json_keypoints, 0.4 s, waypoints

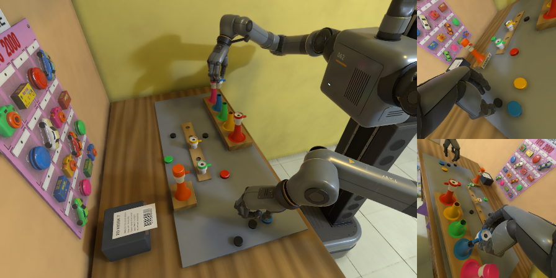R 519 -288 194, 0 0 -100, 72 69 0, 25, tips 17 27 123, 26 69 124, 6 68 124, -14 43 56. L 539 313 74, 1 0 -100, -87 50 -1, 33, tips 17 -22 124, 26 -72 125, 6 -72 125, -13 -40 67. Base. Camera 701 616 626, -10 -75 -65, -99 16 -3
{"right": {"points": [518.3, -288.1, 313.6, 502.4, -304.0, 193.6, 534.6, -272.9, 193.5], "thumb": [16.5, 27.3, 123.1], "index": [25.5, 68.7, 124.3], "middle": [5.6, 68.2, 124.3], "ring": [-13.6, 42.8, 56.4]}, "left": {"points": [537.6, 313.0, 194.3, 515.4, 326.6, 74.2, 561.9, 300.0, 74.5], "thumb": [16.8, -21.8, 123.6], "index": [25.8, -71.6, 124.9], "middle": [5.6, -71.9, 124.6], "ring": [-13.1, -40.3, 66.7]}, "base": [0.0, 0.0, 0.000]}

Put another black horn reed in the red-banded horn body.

{"right": {"points": [516.4, -288.5, 299.4, 506.2, -298.4, 179.3, 527.9, -278.1, 179.5], "thumb": [22.6, 65.5, 106.0], "index": [23.6, 48.3, 117.4], "middle": [5.6, 48.7, 115.9], "ring": [-13.3, 41.9, 56.4]}, "left": {"points": [537.8, 313.1, 178.1, 515.5, 326.7, 57.9, 562.1, 300.1, 58.2], "thumb": [16.4, -21.6, 123.0], "index": [25.7, -71.6, 124.1], "middle": [5.6, -72.3, 124.4], "ring": [-13.3, -40.4, 66.2]}, "base": [0.1, 0.0, -0.001]}
